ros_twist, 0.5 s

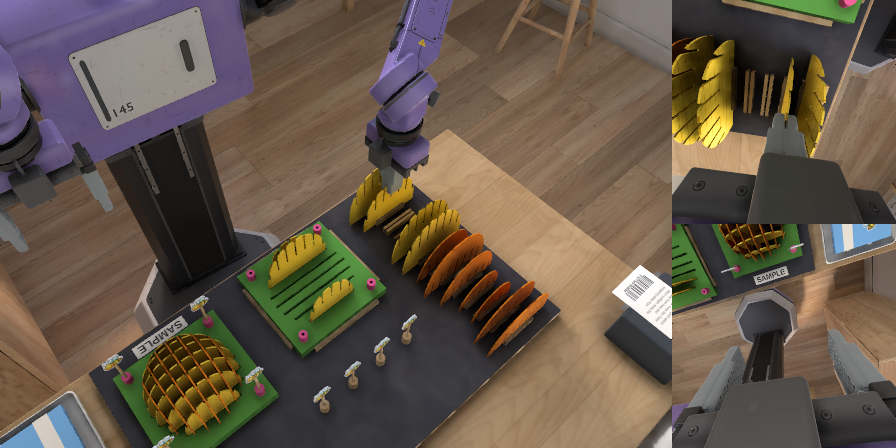R 340 -200 302, 0 0 -100, 0 -100 0, 94. L 407 267 110, 0 0 -100, -99 -10 0, 1. Base. Camera 849 -136 847, -47 31 -82, 56 83 -1

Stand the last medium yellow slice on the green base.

right_twist: {linear: {x: 0.000, y: 0.000, z: 0.000}, angular: {x: 0.00, y: 0.00, z: 0.00}}
right_gripper: {position: 0.094}
left_twist: {linear: {x: 0.004, y: -0.018, z: 0.081}, angular: {x: 0.00, y: 0.00, z: 0.00}}
left_gripper: {position: 0.000}
cmd_vel: {linear: {x: 0.000, y: 0.000}, angular: {z: 0.000}}
